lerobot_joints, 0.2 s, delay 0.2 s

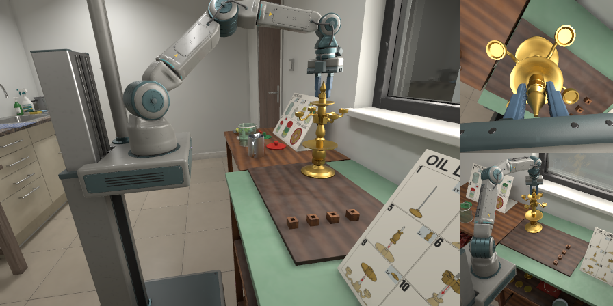R joints -30 46 -44 68 32 77 131, 672 74 325, 0 0 -100, 61 -79 0, 28. Torso joints 605. Base. Camera 223 -772 422, 10 94 -32, 99 -13 -6
{"j1.pos": -30.1, "j2.pos": 46.5, "j3.pos": -44.3, "j4.pos": 68.5, "j5.pos": 31.7, "j6.pos": 76.8, "j7.pos": 130.7, "grip.pos": 26, "t1.pos": 605.3, "forward.pos": 0.0, "left.pos": 0.0, "turn_left.pos": 0.0}

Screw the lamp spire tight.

{"j1.pos": -33.0, "j2.pos": 48.9, "j3.pos": -51.4, "j4.pos": 68.5, "j5.pos": 37.2, "j6.pos": 78.7, "j7.pos": 166.6, "grip.pos": 1, "t1.pos": 605.4, "forward.pos": 0.0, "left.pos": 0.0, "turn_left.pos": 0.0}
